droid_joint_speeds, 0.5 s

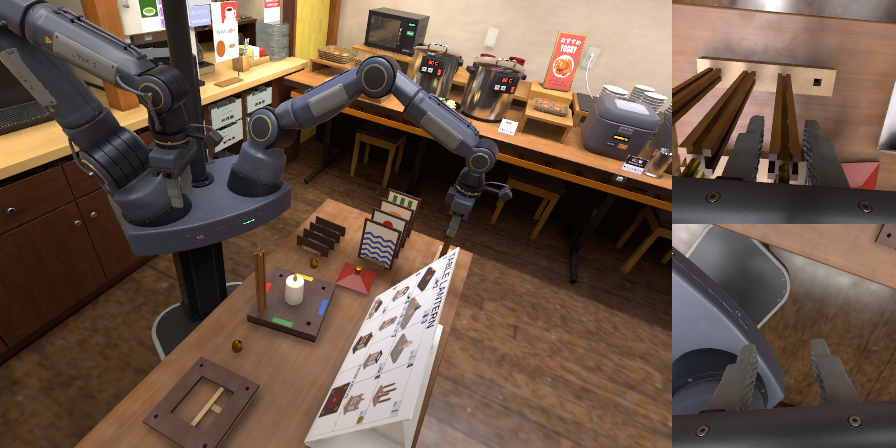R joints -17 -5 20 129 -15 68 -5, 241 -120 312, 0 1 -100, 76 -66 0, 42. L joints 22 45 -12 58 -10 68 -1, 542 495 188, 0 0 -100, 43 -90 0, 31. Torso joints 584. Base. Camera 928 -292 772, -59 53 -61, 60 79 11

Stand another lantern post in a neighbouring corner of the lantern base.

[0.00, 0.00, 0.00, 0.00, 0.00, 0.00, 0.00, 0.62, -0.01, -0.02, 0.00, -0.01, 0.00, 0.04, 0.00, 1.00, 0.000, 0.000, 0.000, 0.000]
